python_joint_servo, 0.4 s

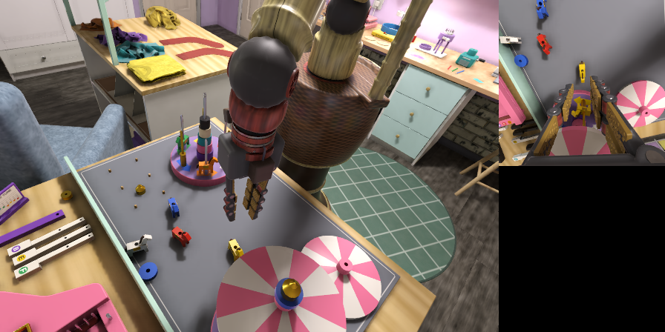R joints -47 29 26 72 -1 51 -52, 515 494 198, 0 -1 -100, -99 -17 0, 30. Torso joints 250. Camera 638 780 618, -29 -66 -70, -95 29 12
arm.servo_j([-0.820, 0.510, 0.457, 1.265, -0.020, 0.896, -0.911])
arm.gripper.move(0.030)
torso.move(0.250)

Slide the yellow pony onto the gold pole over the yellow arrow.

arm.servo_j([-0.817, 0.588, 0.504, 1.249, -0.016, 0.779, -0.921])
